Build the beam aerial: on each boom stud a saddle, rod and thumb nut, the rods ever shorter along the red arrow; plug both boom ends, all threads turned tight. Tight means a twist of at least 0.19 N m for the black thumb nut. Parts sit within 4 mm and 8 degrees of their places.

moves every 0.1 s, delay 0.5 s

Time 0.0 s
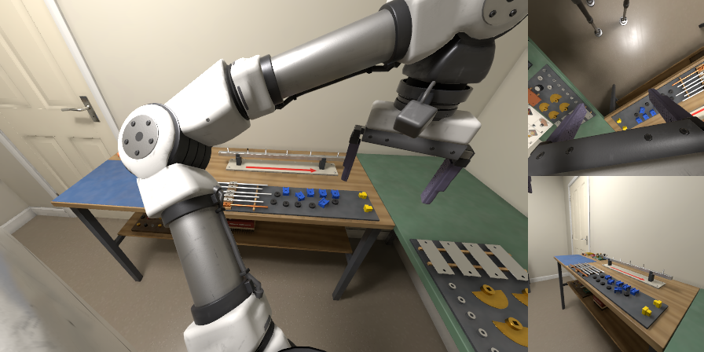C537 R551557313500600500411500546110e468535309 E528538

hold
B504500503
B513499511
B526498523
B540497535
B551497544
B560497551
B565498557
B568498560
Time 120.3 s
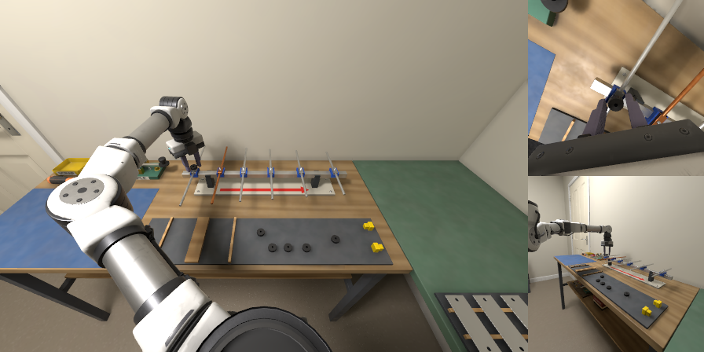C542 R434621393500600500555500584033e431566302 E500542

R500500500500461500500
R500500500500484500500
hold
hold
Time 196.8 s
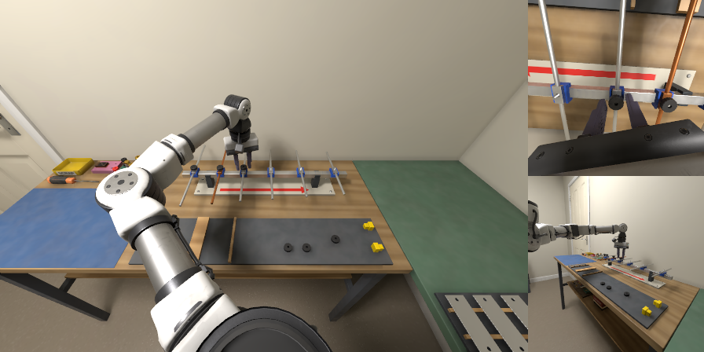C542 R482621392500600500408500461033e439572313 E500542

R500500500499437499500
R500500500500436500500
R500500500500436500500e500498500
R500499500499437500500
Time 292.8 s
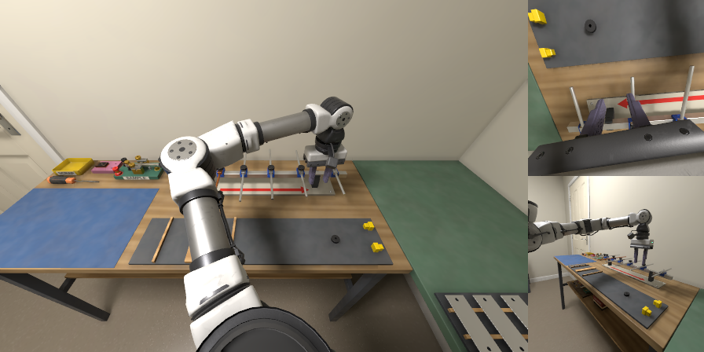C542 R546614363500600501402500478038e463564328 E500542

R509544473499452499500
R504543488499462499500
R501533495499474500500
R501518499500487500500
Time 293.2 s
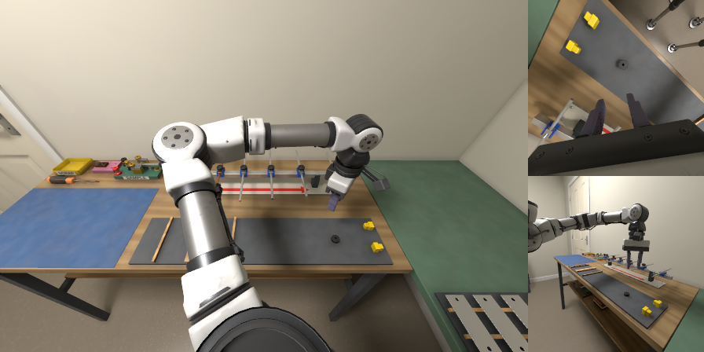C542 R554615340500600500446500416038e464556326 E500542

R500507500500495500500
R500501500
hold
hold
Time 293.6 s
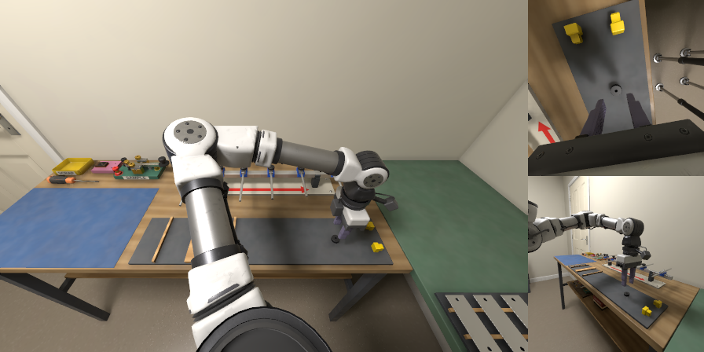C542 R557632330500600500507500400038e469555327 E500542

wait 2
R500506501
R500512501
R500518501
R500519500
R500516500
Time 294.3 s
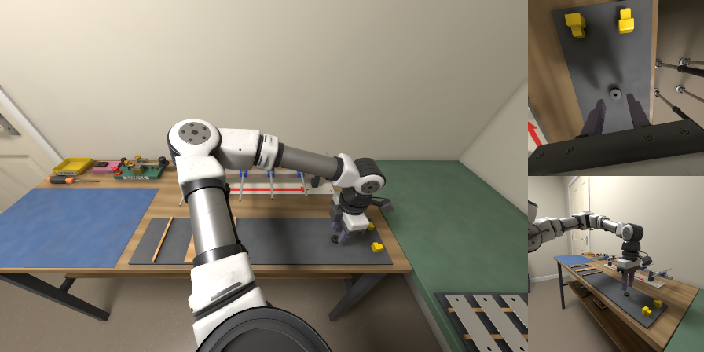C542 R557634330500600500511500401038e469555328 E500542

R500510500500500500478
R500505500
hold
hold
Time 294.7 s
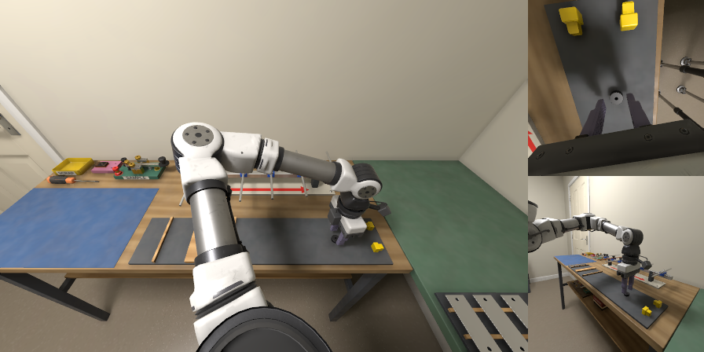C542 R557640330500600500511500401038e470558329 E500542

hold
hold
hold
hold
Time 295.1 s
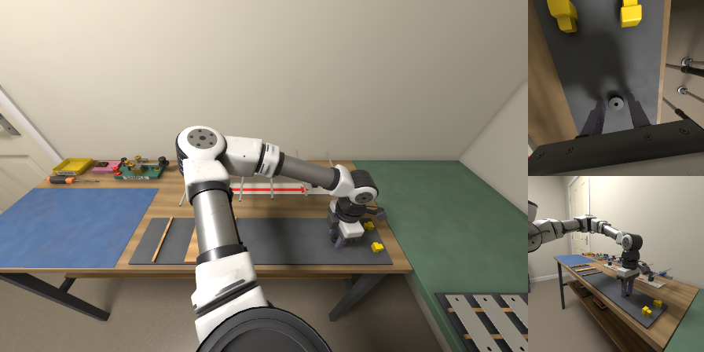C542 R557643330500600500511500401038e470559329 E500542

R500489500
R500477500500498500500
R500465500500486500500e495484493
R500459500500472500500e493492495
R501456502500462500500e494491495
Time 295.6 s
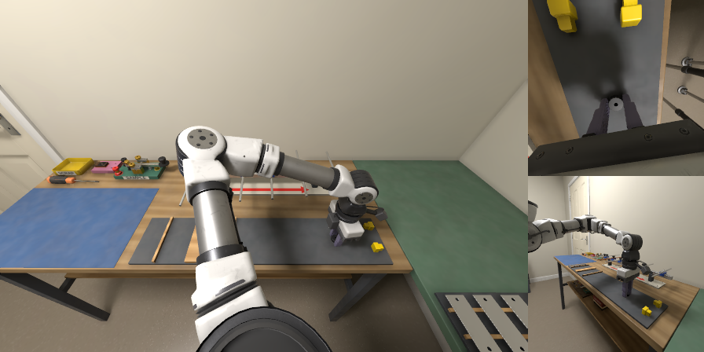C542 R557643330500600500511500401025e470559329 E500542

R501458506500458500500e497496497
R504464516500455500500e502493498
R506471527499452500500e507503504
R509481536499448500500e512500505
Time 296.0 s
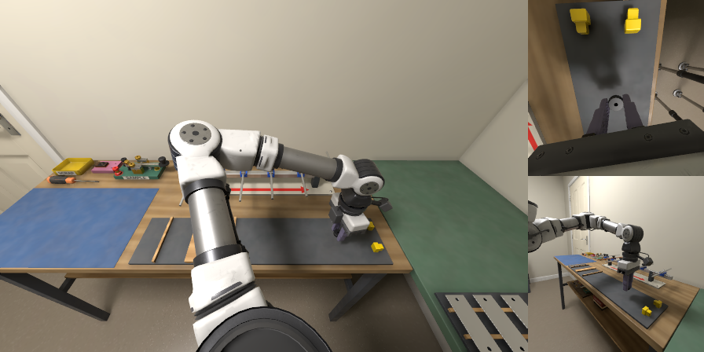C542 R557631330500600500530500404025e468555327 E500542

R510490540500446500500e516497505
R510496542500444501500e518500506
R510498543500442501500e518506508
R510500544500442500500e520504508
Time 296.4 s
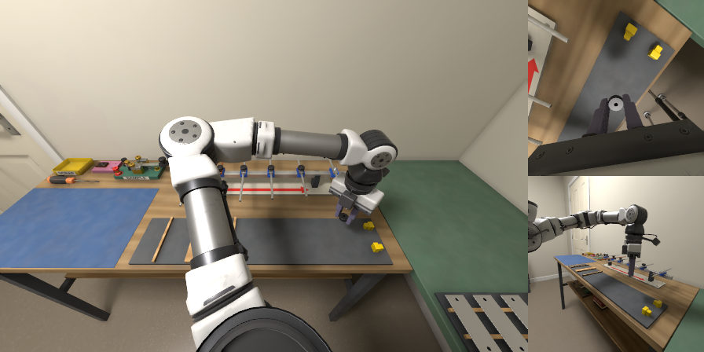C542 R558617334500600500574500433025e467553326 E500542

R511500543501443500500e522498506
R511500543501445500500
R510501543500447500500
R510500543500449500500
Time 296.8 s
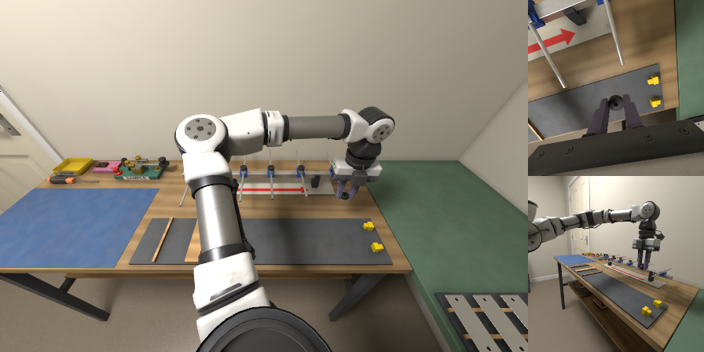C542 R562613351500600499600500503025e473553329 E500542

R510500543500452500500
R511500542500456500500
R510502540500460500500
R507506531500470500500
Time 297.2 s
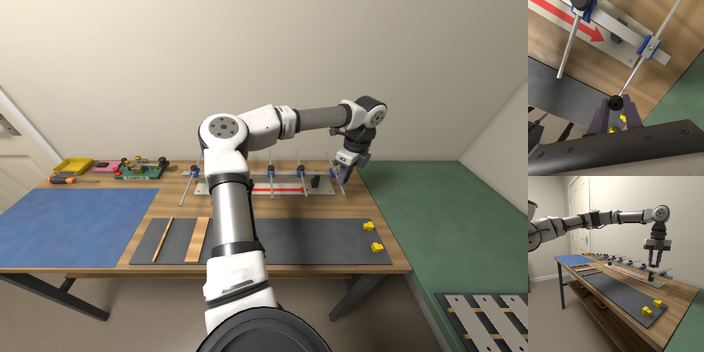C542 R567613370500600499561500579025e485554332 E500542

R505509520501481500500
R502507510501491500500
hold
hold
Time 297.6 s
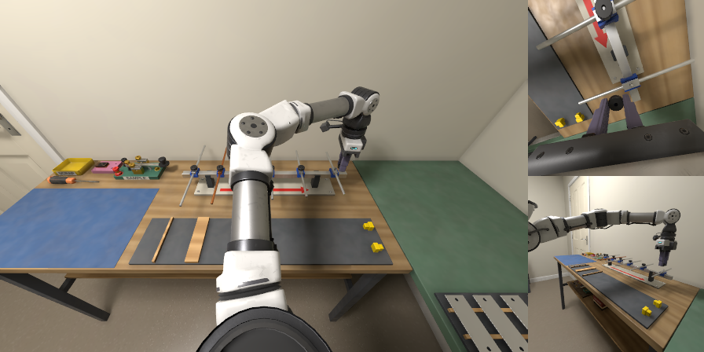C542 R571613387500600499503501600025e498555334 E500542

hold
hold
hold
hold
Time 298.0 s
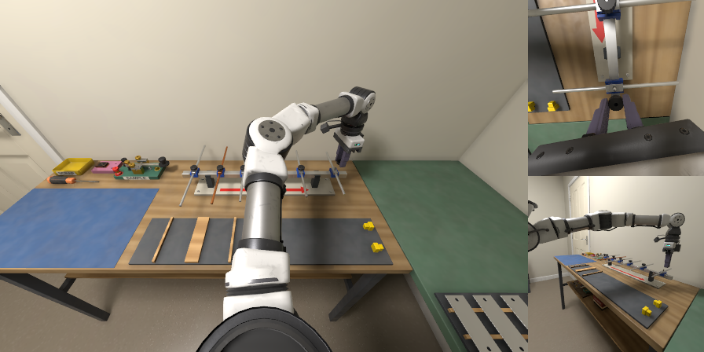C542 R572616393500600500485500599025e502557334 E500542

R496502499
R492504498
R491505498
R494505499
R497506500
R499507500
R501507500
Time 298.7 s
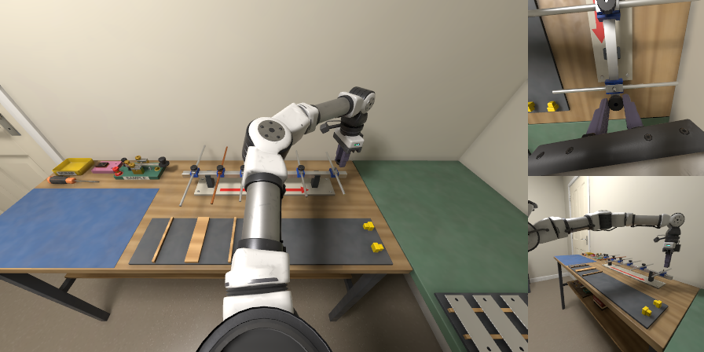C542 R571616392500600500485500599025e500557334 E500542

R501506500
R500505500
R500504500
hold
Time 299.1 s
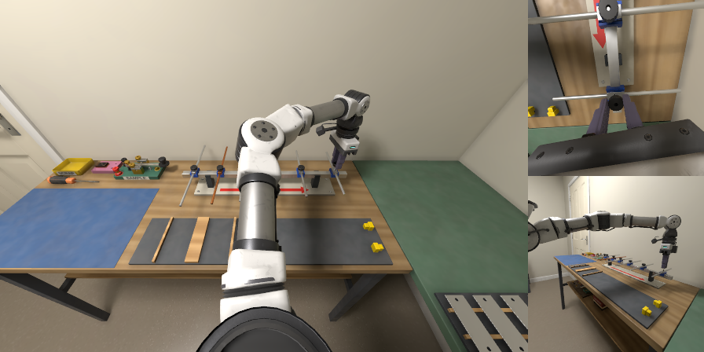C542 R569618392500600500485500599025e498558335 E500542

R500501500
hold
hold
R500501500500524500500
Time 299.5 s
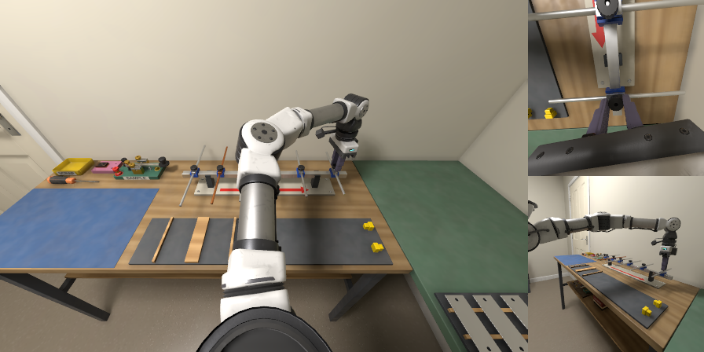C542 R569621392500600500485500599025e498559335 E500542

R500500499500548500500
R500500499501560500500
R500500499501561500500
R500500500501561500500
R500500500501561499500
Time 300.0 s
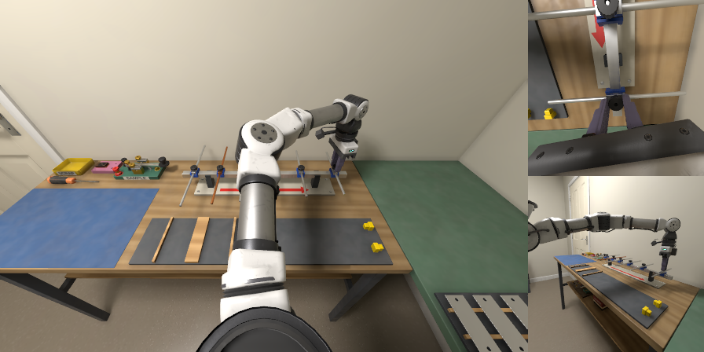C542 R569621392500600500487500599025e498559335 E500542

R500500500501561499500
R500500500501562499500
R500500500501562499500
R500500499501561499500
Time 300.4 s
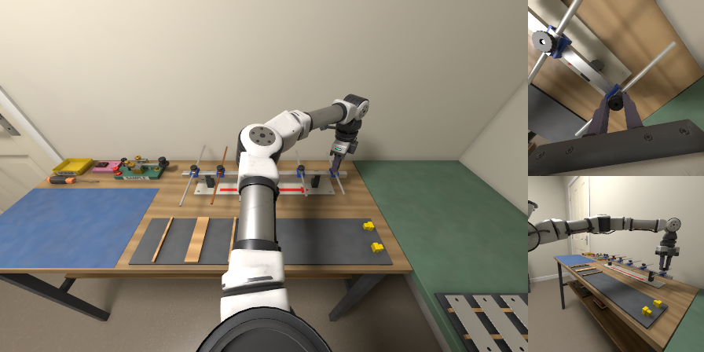C542 R569621392500600499571501570025e498562336 E500542

R500500500501561498500
R500500500501561499500
R500500500500561499500
R500500500500561499500
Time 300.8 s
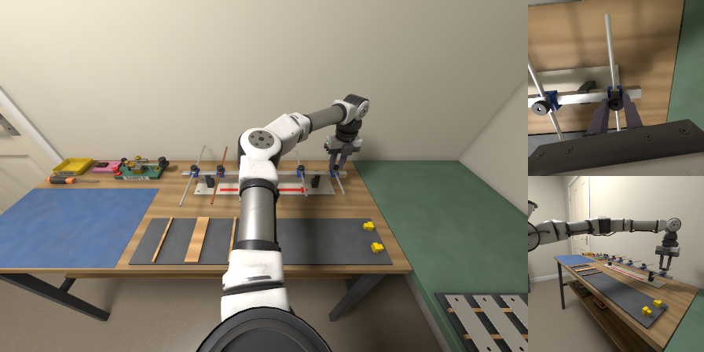C542 R569621392499600499600501492025e498564336 E500542

R500500500501562499500
R500500500500562499500
R500500500500561499500
R500500500501561499500
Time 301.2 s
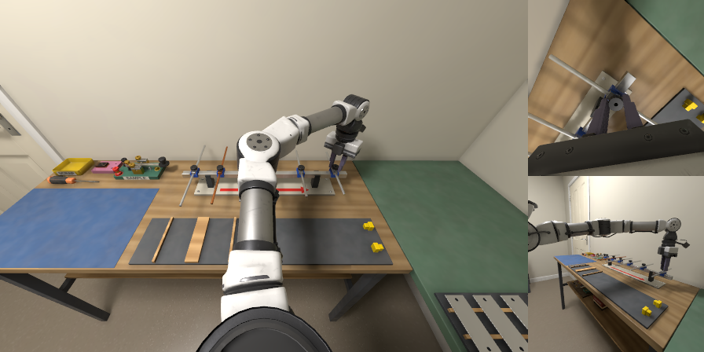C542 R569621392499600500568501427025e498566336 E500542

R500500500501561499500
R500500500501561499500
R500500500501561499500
R500500500501561499500
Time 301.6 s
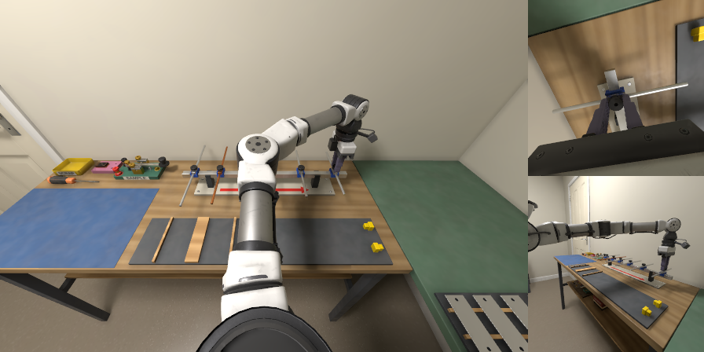C542 R569621392500600500489500401025e497568337 E500542

R500500500501561499500
R500500500501562498500
R500500500501562498500
R500500500501558499510
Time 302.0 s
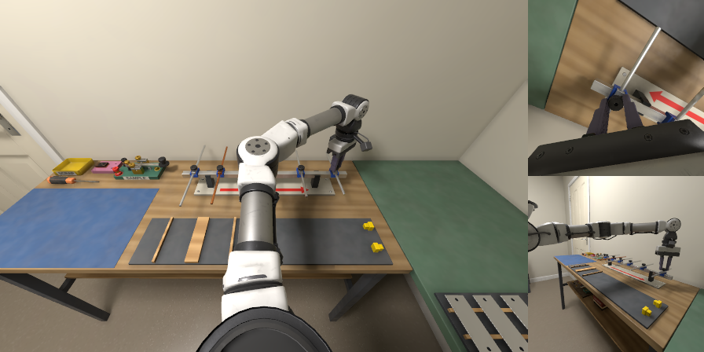C542 R569621392500600499413499451025e498570337 E500542

R500500500501538499508
hold
hold
R500500500500496500500
